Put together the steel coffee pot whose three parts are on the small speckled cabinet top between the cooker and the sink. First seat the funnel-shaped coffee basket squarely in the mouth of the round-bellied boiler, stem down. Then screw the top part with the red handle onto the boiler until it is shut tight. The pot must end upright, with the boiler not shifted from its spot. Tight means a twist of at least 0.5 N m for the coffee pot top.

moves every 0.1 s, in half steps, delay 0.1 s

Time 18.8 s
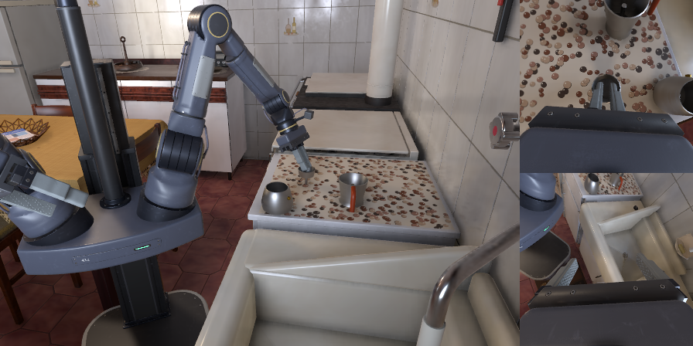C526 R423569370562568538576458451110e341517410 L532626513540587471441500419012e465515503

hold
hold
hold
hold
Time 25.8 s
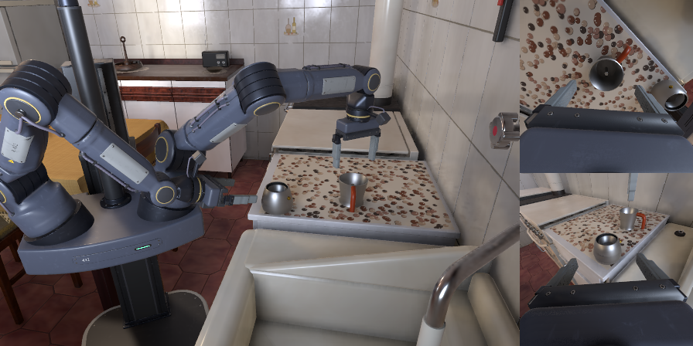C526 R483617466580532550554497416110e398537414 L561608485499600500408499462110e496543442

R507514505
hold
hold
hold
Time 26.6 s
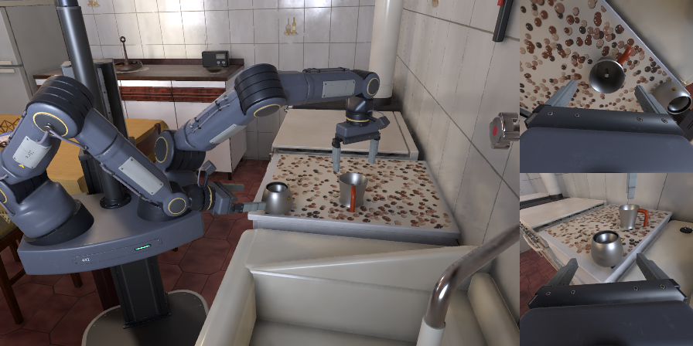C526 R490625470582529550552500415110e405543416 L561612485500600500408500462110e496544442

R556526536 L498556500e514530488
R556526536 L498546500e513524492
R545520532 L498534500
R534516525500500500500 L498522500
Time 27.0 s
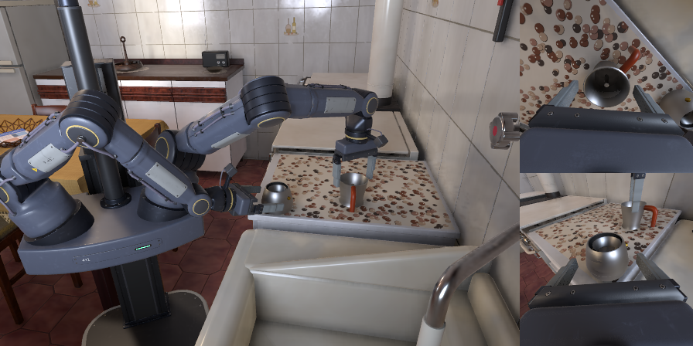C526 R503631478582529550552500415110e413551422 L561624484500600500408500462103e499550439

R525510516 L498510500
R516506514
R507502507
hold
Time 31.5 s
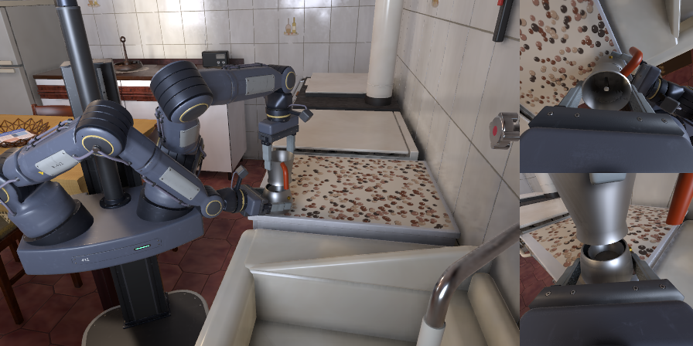C526 R509633481582528550552500415089e418557425 L507606481501600500429500430079e460539420

L493514497e503510491
L496512501e504506497
L498510502e502502500
L498508502
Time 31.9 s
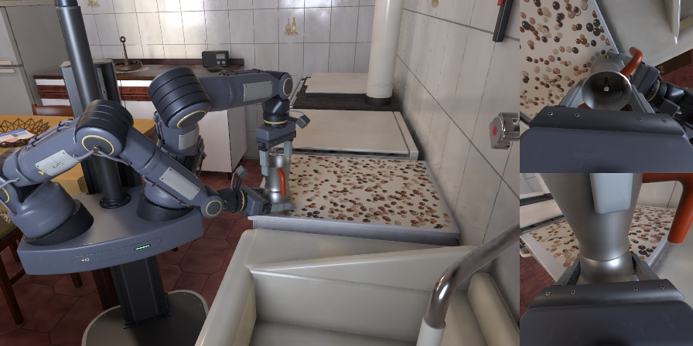C526 R509633481582528550552500415089e418557425 L506609480500600500429500430079e459541418

L498506502
hold
hold
L498506502500514500500
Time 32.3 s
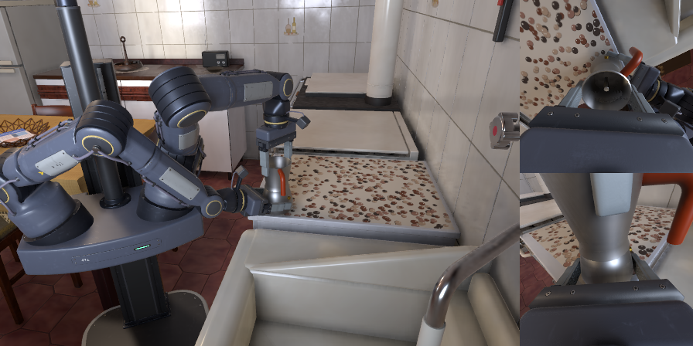C526 R509633481582528550552500415089e418557425 L506609480500600500429500430079e459541418

L498506502500530500500
L498506502500548500500
L498506502500564500500
L498506502500576500500
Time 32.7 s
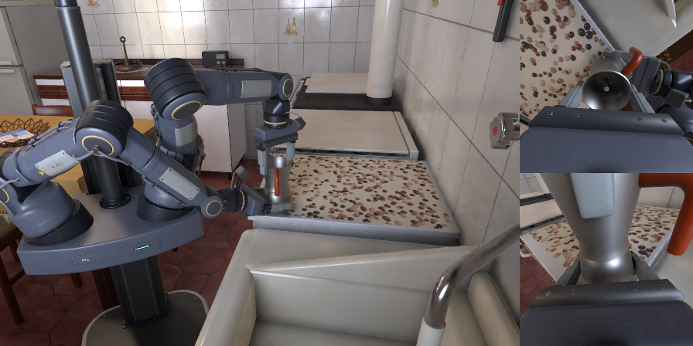C526 R509633481582528550552500415089e418557425 L506609480500600500412500452079e457537420

L498506502500584500500
L498506502500588500500
L498506502500588500500
L498506502500586500500
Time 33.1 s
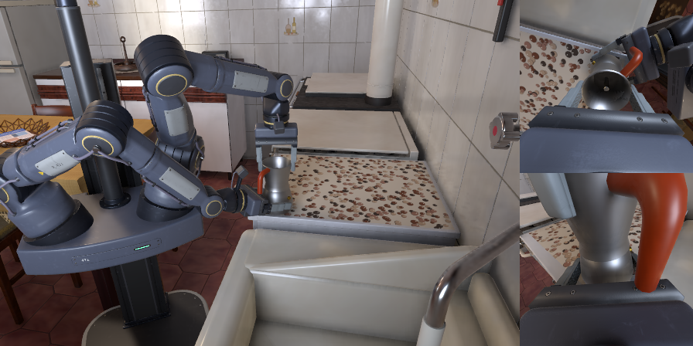C526 R509633481582528550552500415089e418557425 L506609480500600500401500513079e451528429

L498506502498586500500
L498506502498590500500
L498506502500588500500
L498506502500588500500
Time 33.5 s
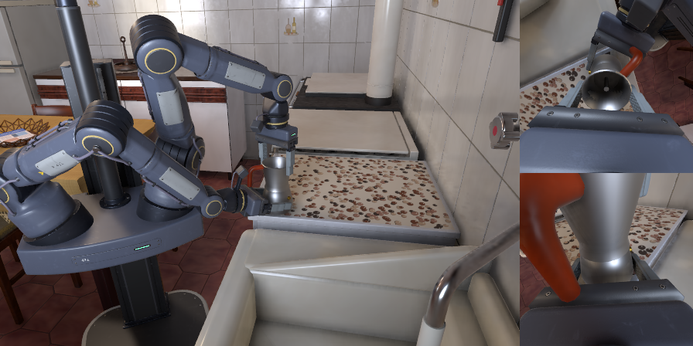C526 R509633481582528550552500415089e418557425 L506610480500600500424500565079e446520439

L498506502500588500500
L498506502500590500500
L498506502500588500500
L498506502500586500500
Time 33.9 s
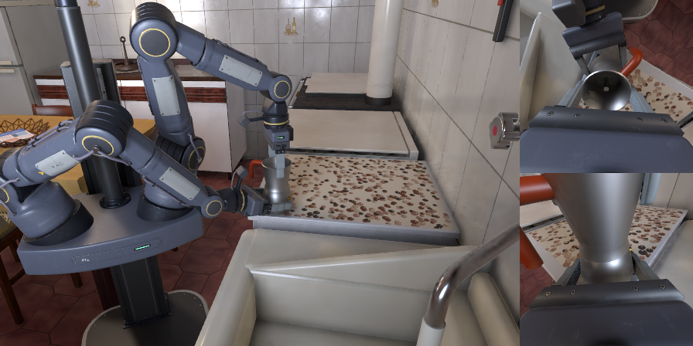C526 R509633481582528550552500415089e418557425 L506610480500600500488500599079e443514451

L498506502500588500500
L498506502500588500500e503490534
L498506502500590500500e505496518
L498506502500590500500e505498509
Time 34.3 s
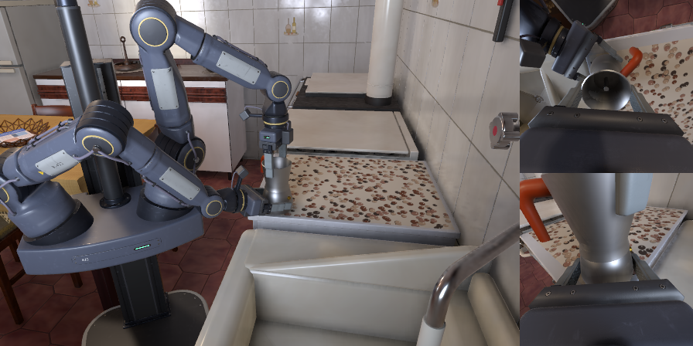C526 R509633481582528550552500415089e418557425 L506610480500600500551500586079e441511460

L498506502500588500500e507500505
L498506502500588500500e506500501
L498506502500586500500e506502499
L498506502500586500500e505500505
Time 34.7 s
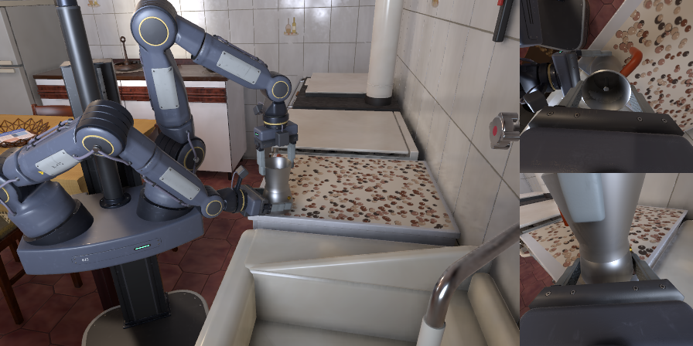C526 R509633481582528550552500415089e418557425 L506610480500600500593500536079e442511460

L498506502500582500500e505500505
L498506502500574500500e506500499
L498506502502566500500
L498506502502560500500e505500505
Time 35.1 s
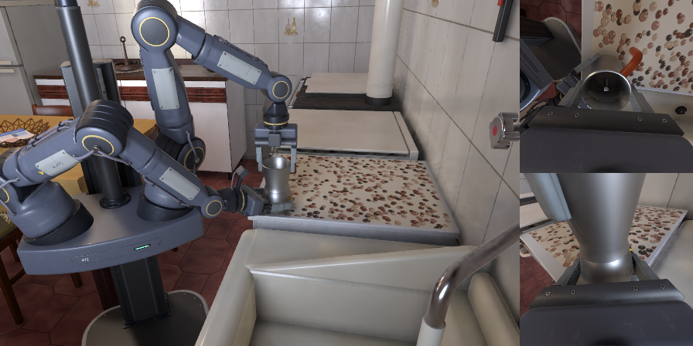C526 R509633481582528550552500415089e418557425 L506610480500600499599500485079e442511460

L498506502500554500500
L498506502500548500500
L498506502500542500500
L498506502500534500500
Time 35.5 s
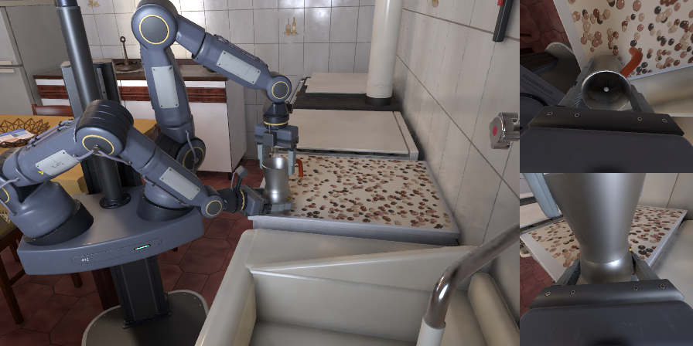C526 R509633481582528550552500415089e418557426 L506610480500600500584500446079e442511462

L498506502500528500500
L498506502500522500500
L498506502500516500500
hold
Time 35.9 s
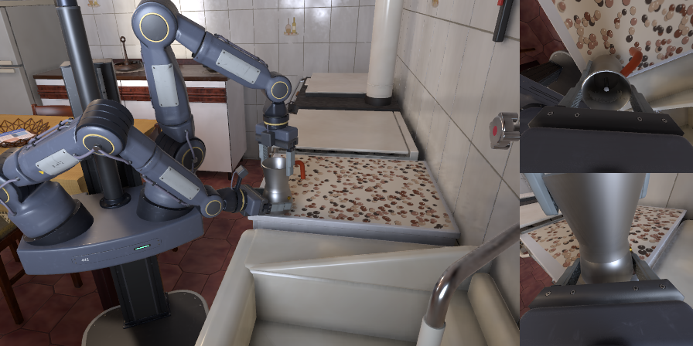C526 R509633481582528549551500414089e418557426 L506610480500600500575500434079e441510464

hold
R496510501 L498504502500504500500
R496508501 L498502502500502500500
R496506501 L498500502500498500500
R496504501498498502521 L498500502500496500525
hold
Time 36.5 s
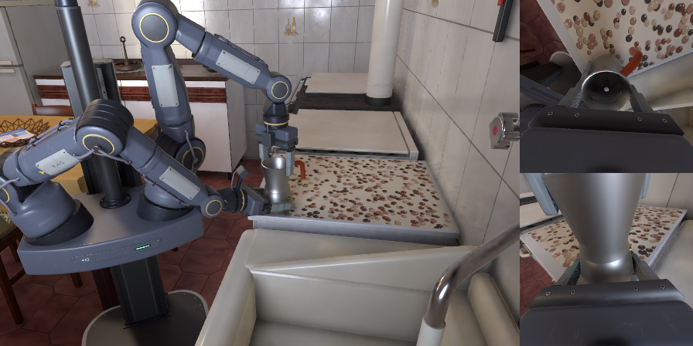C526 R509633481582528550552500415089e418557426 L506610480500600500575500434079e441510464

hold
hold
hold
hold
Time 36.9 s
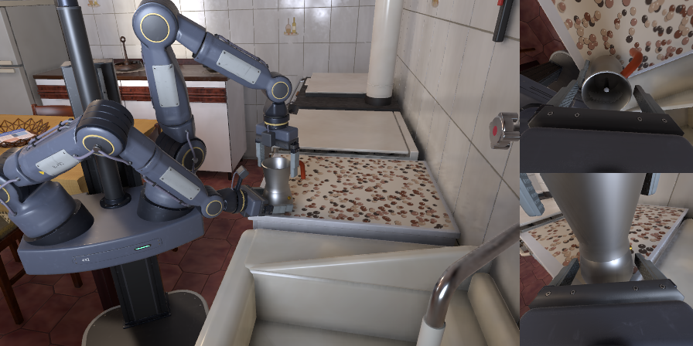C526 R509634481582529550552500415110e418557425 L506610480500600500576500435104e441510464

R494498501 L496496501
R485492494 L496484501
R474484486 L498468500
R458474476 L498446500
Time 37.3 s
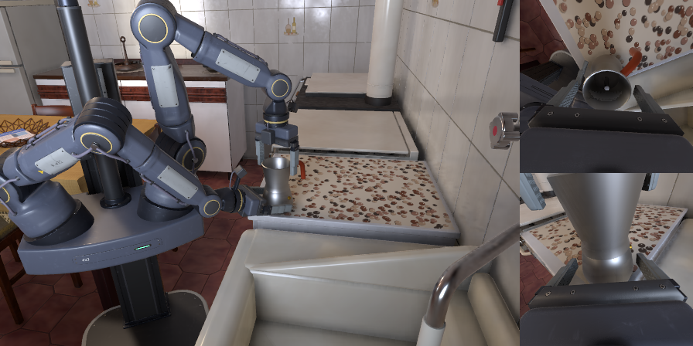C526 R507633480582529550552500415110e417556425 L506608480500600500576500435104e440510464

R445466468 L498430500
R431460460 L498424500e478512461
R429458458 L498430500e493518440
R431460460 L498444500e504520443
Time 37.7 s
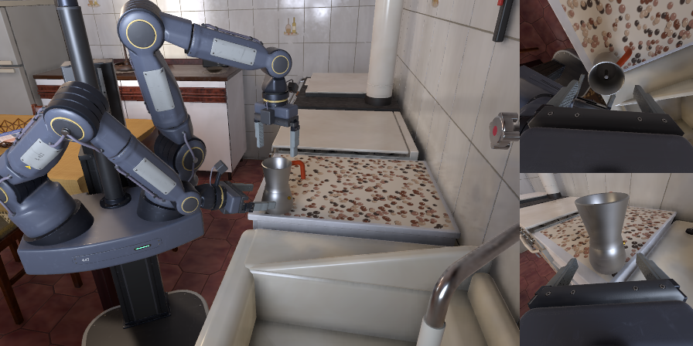C526 R496627474582529550552500415110e409546419 L506595480500600500576500435104e435512458

R440464467 L498464502e508516458
R456474476 L498482502e507508479
R469482484
R485490492
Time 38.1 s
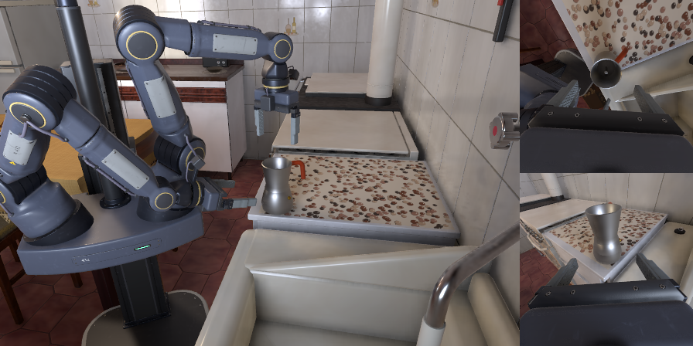C526 R483619466582529550552500415110e398537413 L506586480500600500576500435104e435515449

R494496499
hold
hold
hold
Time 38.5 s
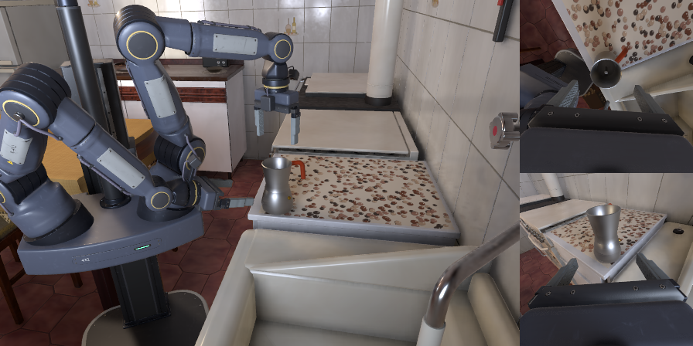C526 R482618465582529550552500415110e396536412 L506586480500600500576500435104e436515449

hold
hold
hold
hold
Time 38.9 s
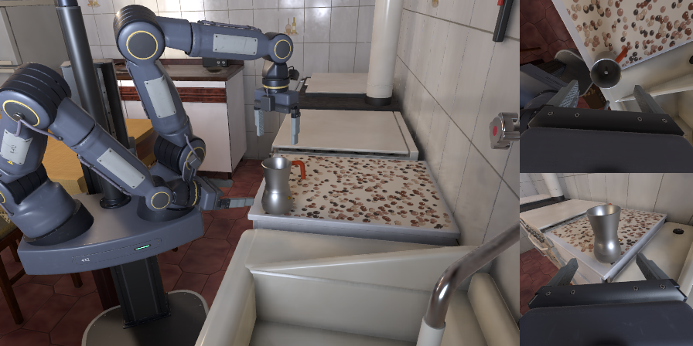C526 R482618465582529550552500415110e396536412 L506587480500600500576500435104e436515449

done
